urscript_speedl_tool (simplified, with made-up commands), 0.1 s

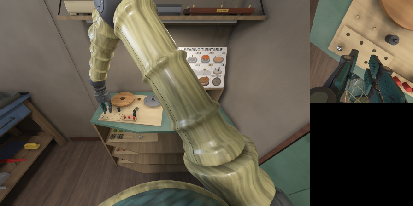R -341 523 573, -1 100 0, 99 1 15, 24. Camera 615, 0 63 78, 100 0 0

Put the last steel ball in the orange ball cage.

speedl(in_tool([0.010, -0.125, 0.041, 0.00, 0.00, 0.00]), a=5)
rq_move(201)
